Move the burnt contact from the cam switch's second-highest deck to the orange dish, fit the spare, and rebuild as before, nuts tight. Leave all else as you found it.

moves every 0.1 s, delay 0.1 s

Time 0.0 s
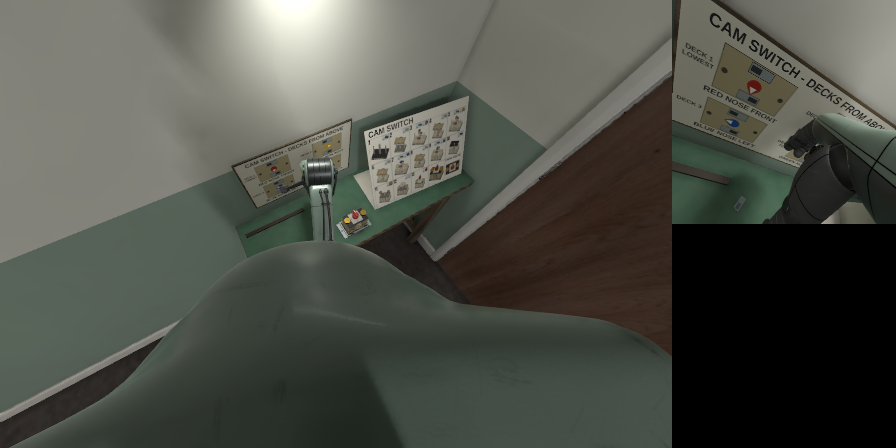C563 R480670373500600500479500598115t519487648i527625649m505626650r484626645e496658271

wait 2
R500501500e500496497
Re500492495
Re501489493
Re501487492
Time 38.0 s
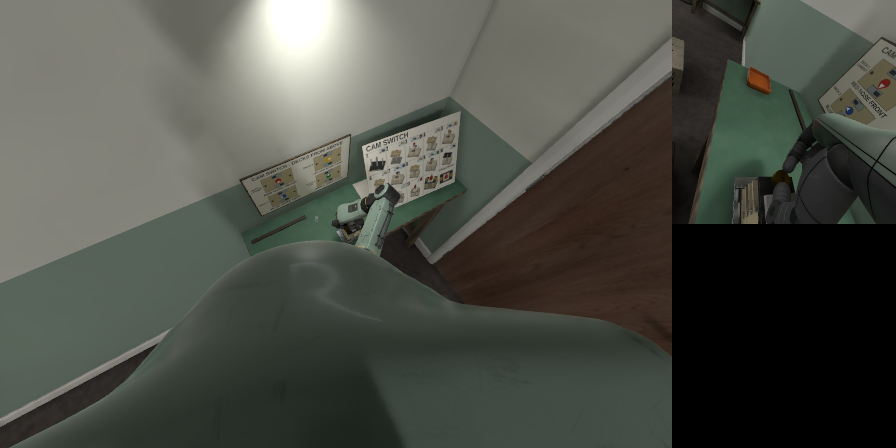C563 R513721358497600501400497505008t523537628i524574631m508555576r487551568e513653282

R500500500500500500500
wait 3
R501501499t499504498i501494497
R501503499499502499500t500502499i501498499
R502503499499509499500t500499500i500501500
R502502499500517500500
R501502498500527500500t500498500
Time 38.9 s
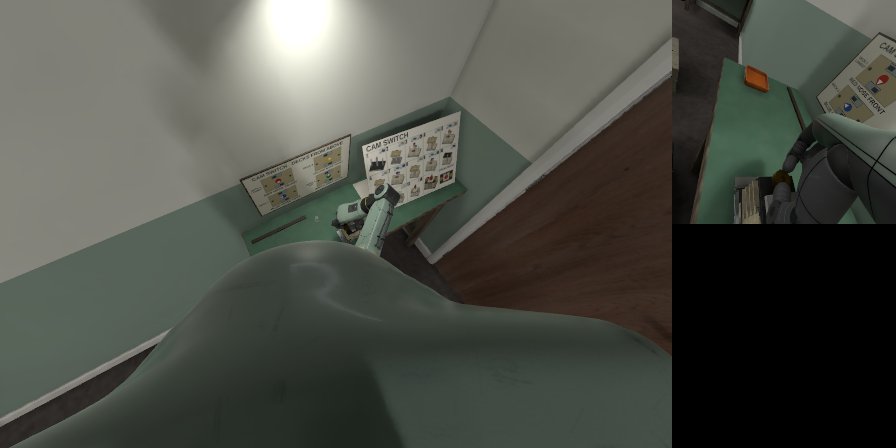C563 R513721358497600500401497511008t523537628i524574631m508555576r487551568e513654280

R501502499500535500500t500498500i499501500
R501501499500539500500t500497500i499503500
R501501499500539500500t500496500i499504500
R501500499501538500500t500498500
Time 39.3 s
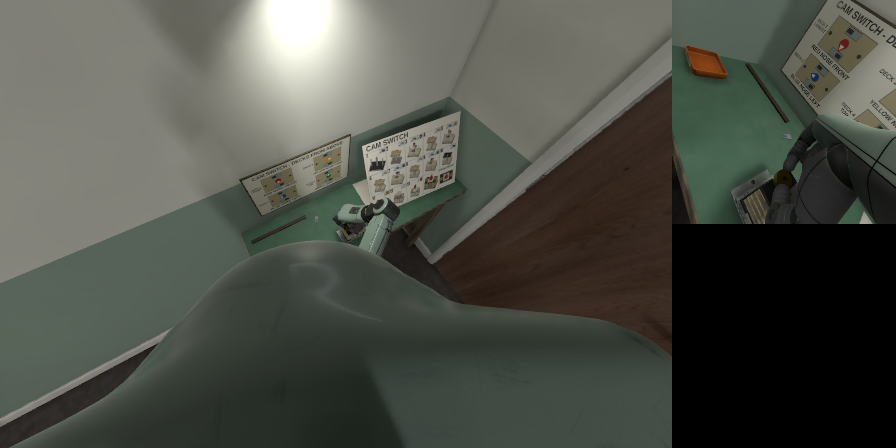C563 R513721357498600501418498556012t523534628i523577631m508555576r487551568e507659266

R501500499501537500500t500501501i500502500m500499504r500499504
R500500499501534500500m500500507r500498507
R500500499501531499500m500500507r500497508
R500500499501528499500m500500507r500499506
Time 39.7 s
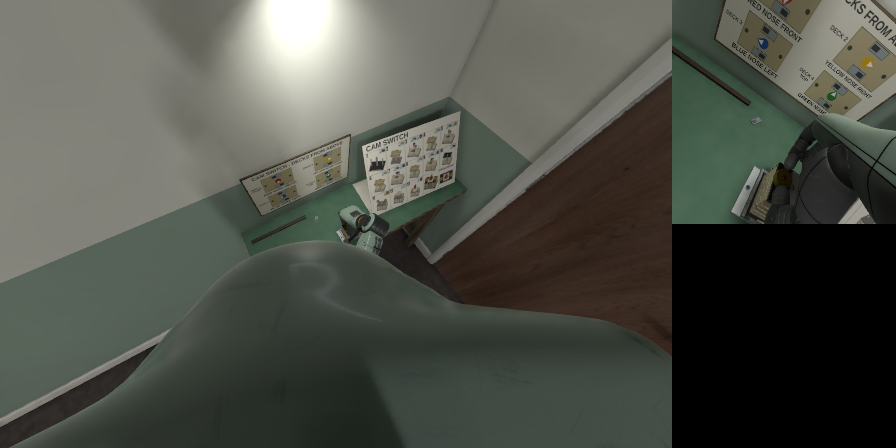C563 R514722357498600501460498592014t523533629i523580631m508554580r487550572e500661250

R499499499501526500500m500499506r500499504
R499499499501524500500m500499505r500500503
R500500500501523499500
R500500500500523499500t500499500
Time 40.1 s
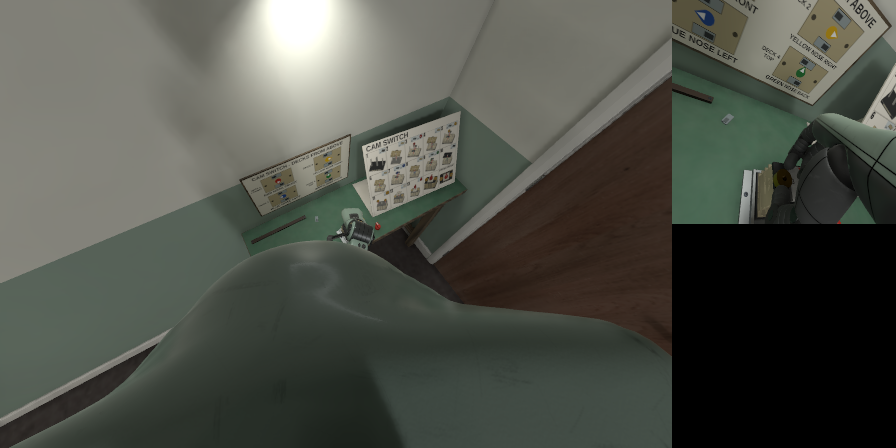C563 R514721356499600502500498600013t523534629i523580631m508553588r487548579e497661242

R500500499500523499500
R499500499500522500500
R499500500500522500500
R500500500500523500500
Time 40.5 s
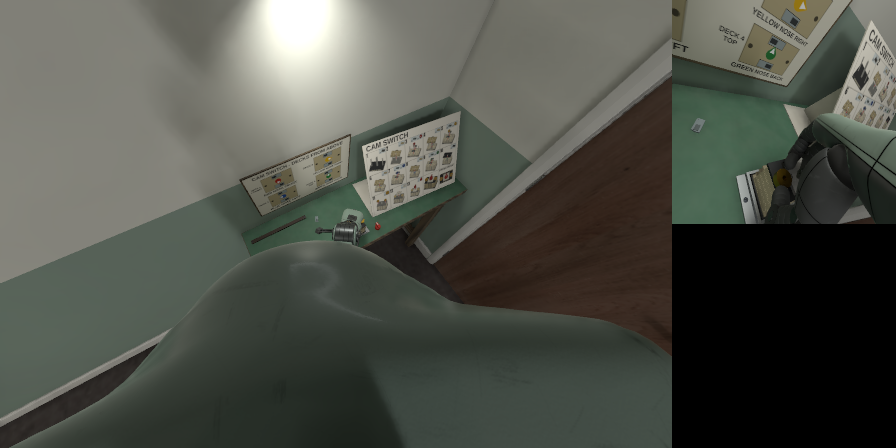C563 R514722356501600502534498594014t523533629i523580631m508553589r487548579e498661239

R500500500501518500500
R499500500500509499500
R499500500
R500500500500500500500
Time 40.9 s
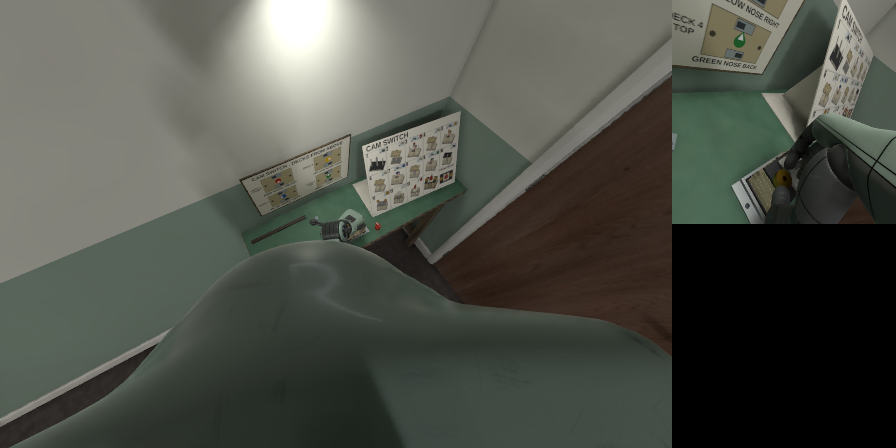C563 R514721356502600503557497582014t523533629i523580631m508553589r487548579e498661241

hold
hold
R500500500500499500500t499504500i500496500
Rt500505500i501495500
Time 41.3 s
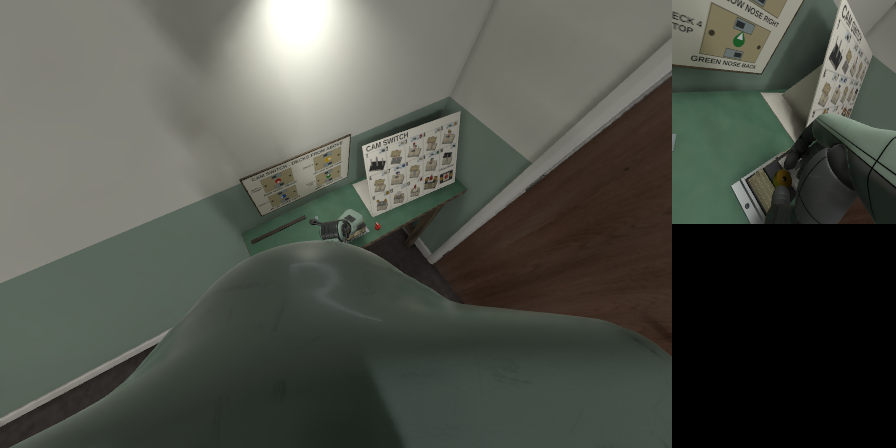C563 R514721356502600503557497582014t523533629i523580631m508553589r487548579e498661241

Ri501495500
R500500500500498500500t500498500i500495500
R500500500500491500500t500499499i500498499
R500500501500484500500t500502498i500496498m500500497r500500498
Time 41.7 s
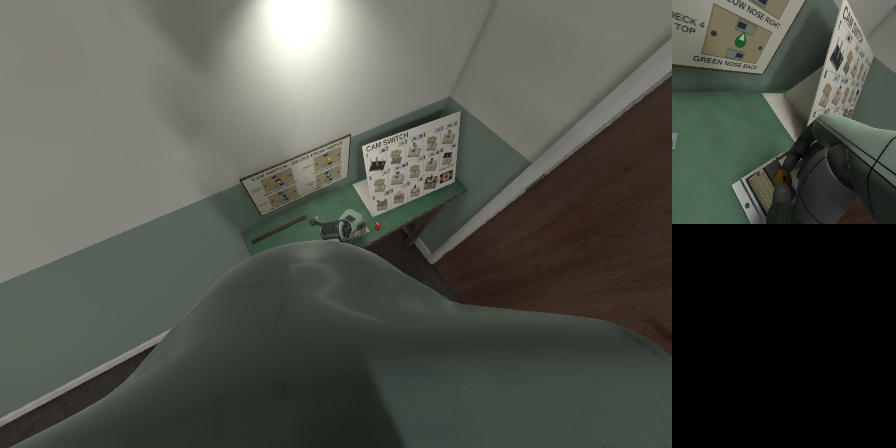C563 R514721356502600503556497583009t522536629i524575631m508553589r487548579e498661241

R500500500500480500500t501506497i501495496m500499496r500500496
R500500500500478500500i501495497
R501500500500477500500t500504499i500496499m500500496r500500496
R500500500500477500500i501495499m500500496r500500497
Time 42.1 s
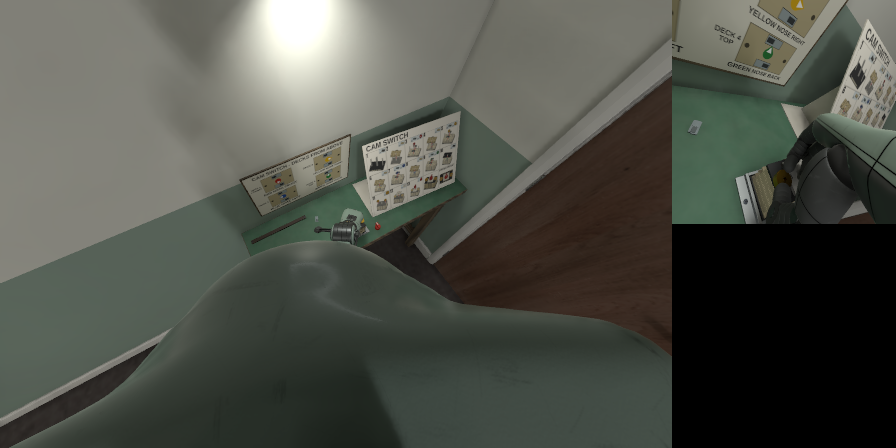C563 R514721356501600503529497596008t523536628i524575630m508552586r487548576e497661240

R500501500500477500500t500504499i501494498m500500496r500500497
R500501500500477500500t500505499m500500496r500501497
R500501500500476500500i501493497m500500496r500501497
R500502500500475500500t500506499r500501497
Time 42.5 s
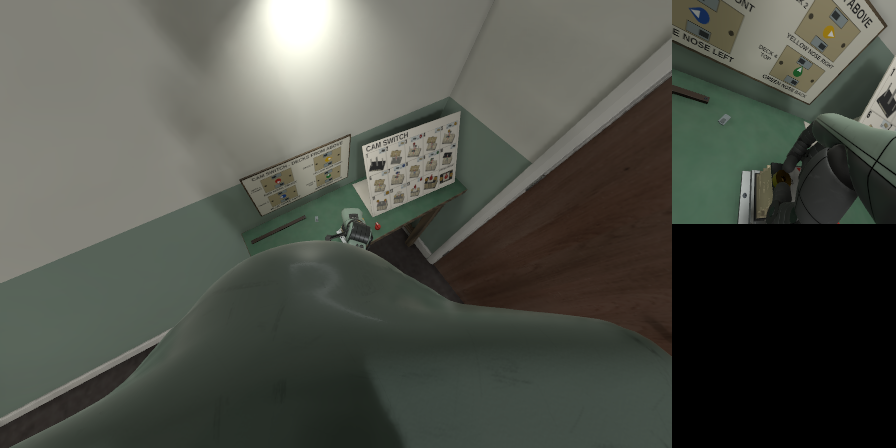C563 R514721357500600503494497600007t523537628i524574631m508552581r487549572e497661242

R500502501499474500500m500501497
R500502501499471500500r500501498
R499502501499467500500
R499502500499465500500
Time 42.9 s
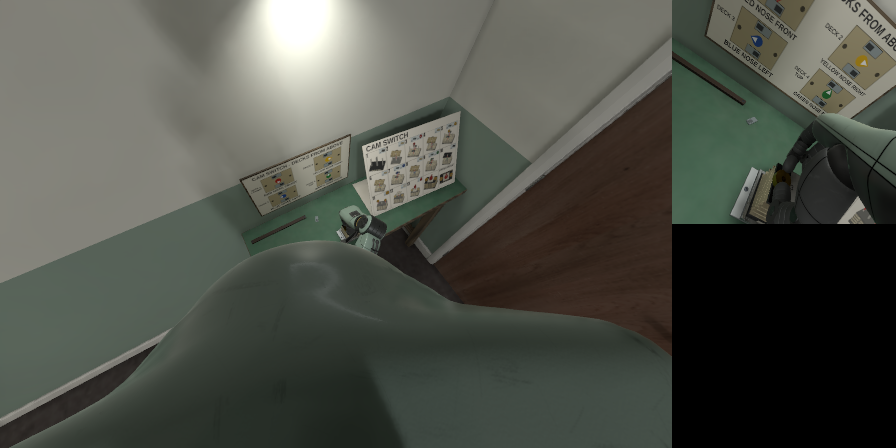C563 R514721357499600503454497589007t523537628i524574631m508553577r487550569e501661251

R499502500499463500500m500501499r499501499
R499503500499462500500
R499503500499462500500
R499502500499464500500
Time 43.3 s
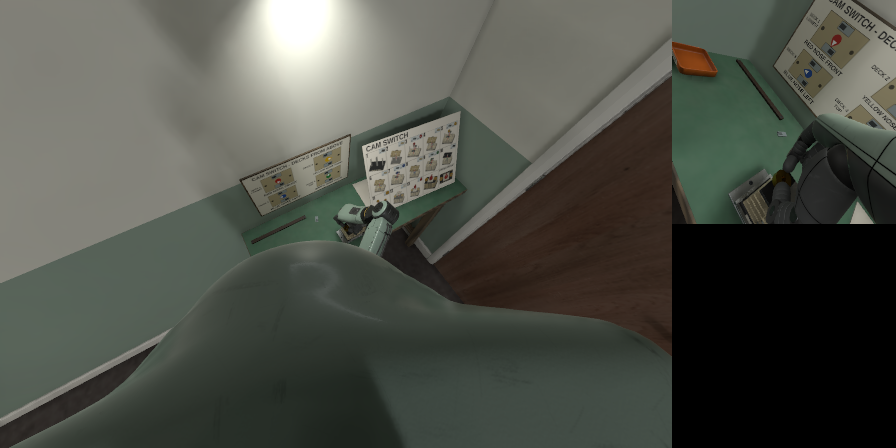C563 R513721357498600502414497550008t523537628i524574631m508554576r486551568e508658267

R500502500499470500500
R500502499499478500500
R500502499
R500502499499498499500
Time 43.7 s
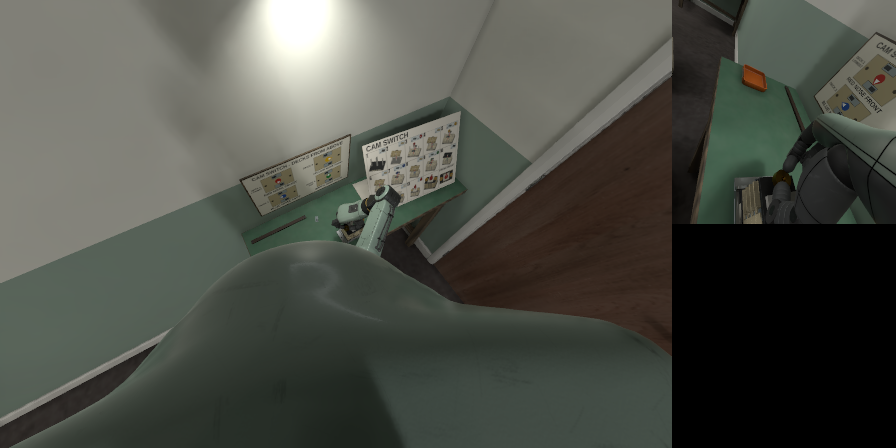C563 R513721357497600501400497507008t523538628i524575631m508554576r486551567e513654281

hold
hold
R500500500500500500500
hold
Rt499505498i502492496
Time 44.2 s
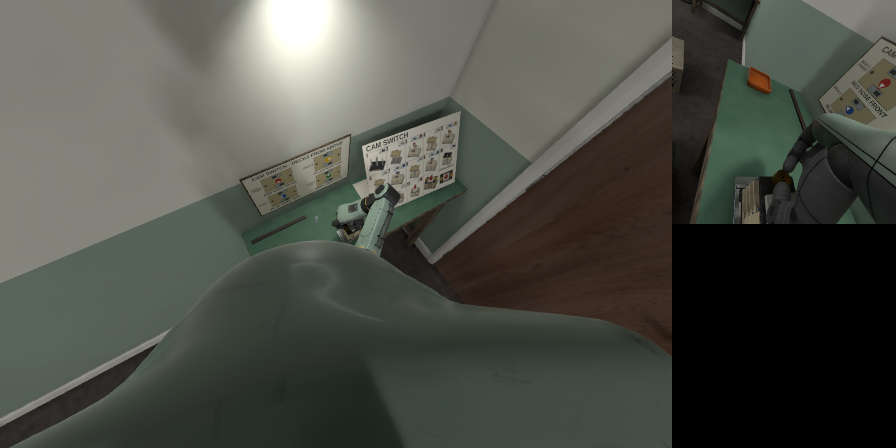C563 R513721357497600501400497505008t523538629i524574631m508554576r486551567e513653282

hold
Rt499503498i501494497
R501502500t500501499i500498499
R501503499499502500500t501500500i499500500
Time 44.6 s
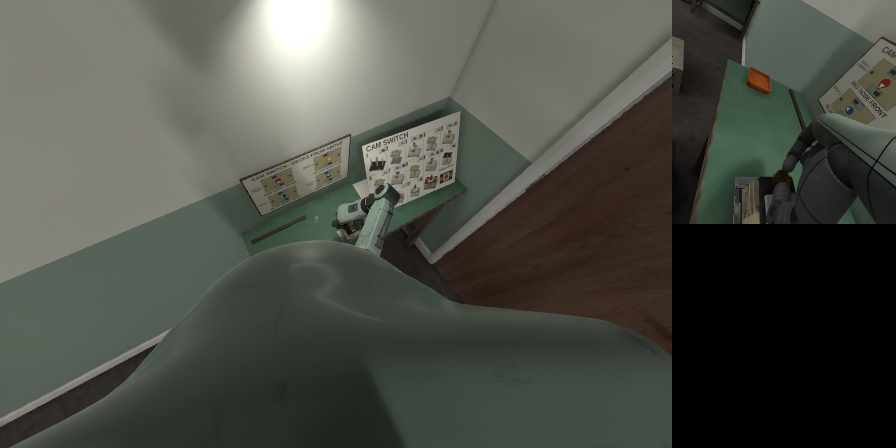C563 R513721357497600501400497505008t523537628i524574631m508554576r486551567e513654282

R501502499499510500500t501499500i500501500
R501502500499519500500i500501500
R501502499500528500500t500498500i500502500
R501501499500535499500t500496501i499504500
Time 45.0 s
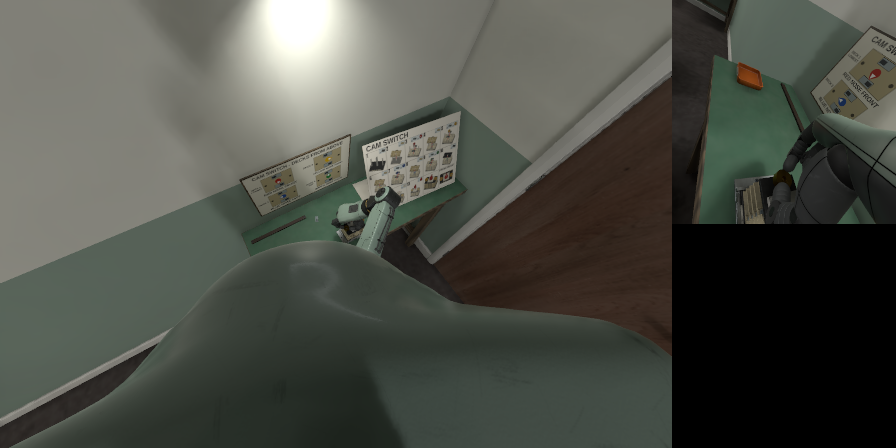C563 R513721357497600500402497520010t523536628i524576631m508554576r486551567e512655278

R501501499500539499500t500496501
R501500499501539500500t500498500
R500500499501538500500t500501500i500501500m500499506r500498505
R500500499501537500500t499501500m500497509r501499506
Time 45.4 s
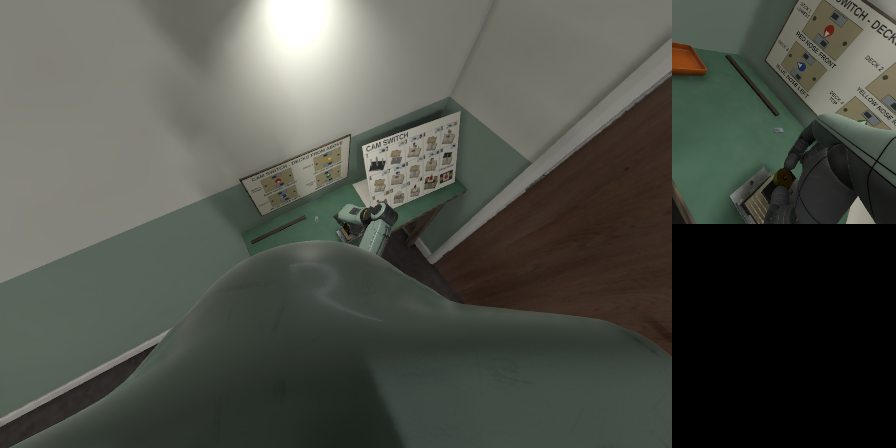C563 R514721357498600501428498569015t523532629i523579631m508554576r486551567e505660261

R500500499501533500500m500498509r501499506
R500500499501530499500m500500507r500499506
R500500499501528499500m500501505r500499506
R500499499501526500500
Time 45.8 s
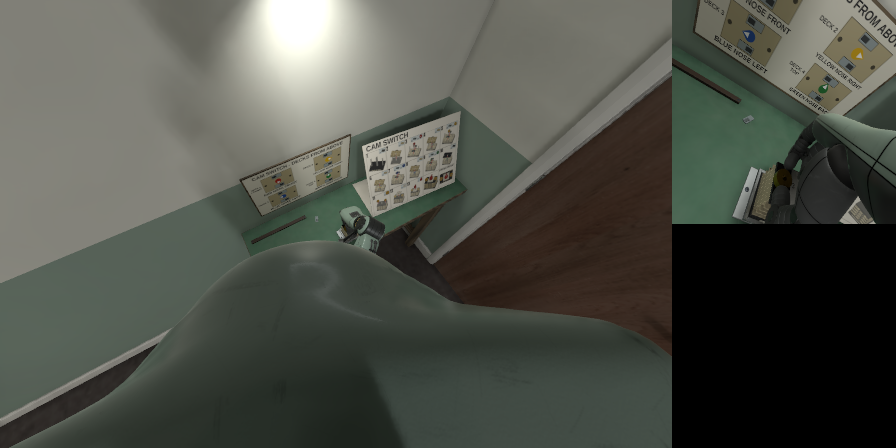C563 R514722357499600502471498596014t522533629i523580631m508552586r487549575e499661248

R500499499501524500500
R500500499501524499500i500499500
R499500499500523499500r500499501
R499500500500522500500
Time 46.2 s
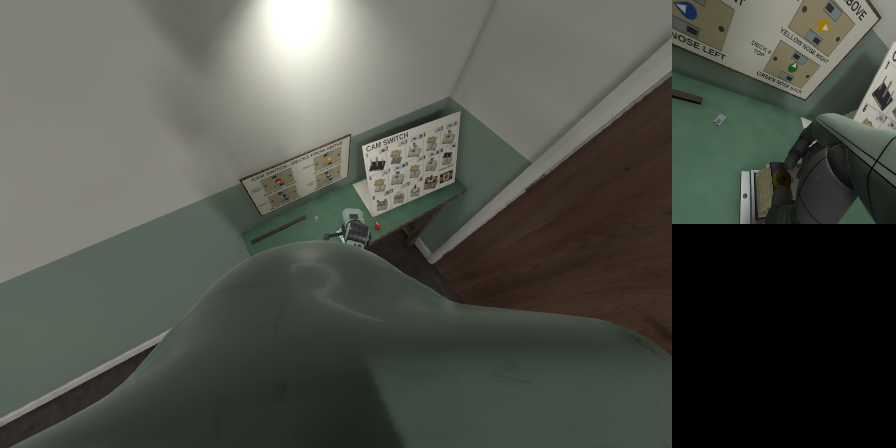C563 R514722356500600502510498599014t522533629i523580631m508553589r487549579e497661241

R500500500500522500500
R500500500500523499500
R499500500500524499500
R499500500501517500500
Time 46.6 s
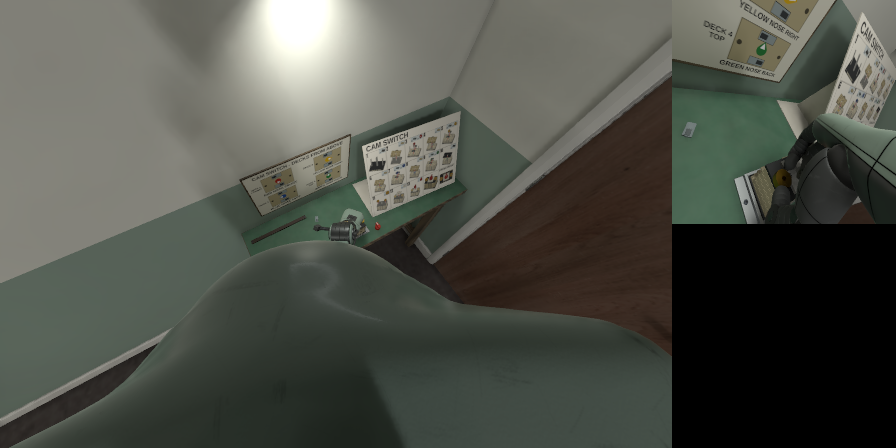C563 R514722356501600502543498590013t522533629i523579631m508553589r487548580e498661240

R500500500500507500500
hold
R500500500500500500500
hold
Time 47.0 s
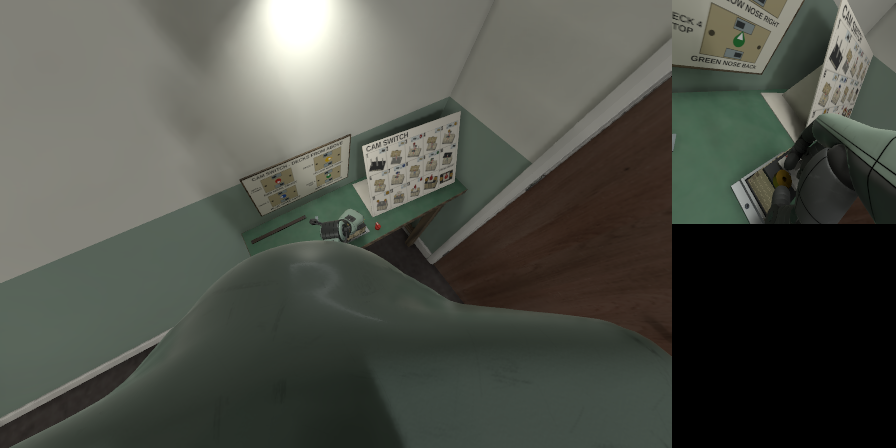C563 R514721356502600502557497582013t522533629i523579631m508553589r487548580e498661241

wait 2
Rt500502500i500498500
R500500500500499500500t500505500i501495500
Ri501495500
R500500500500498500500t500499500i501495500
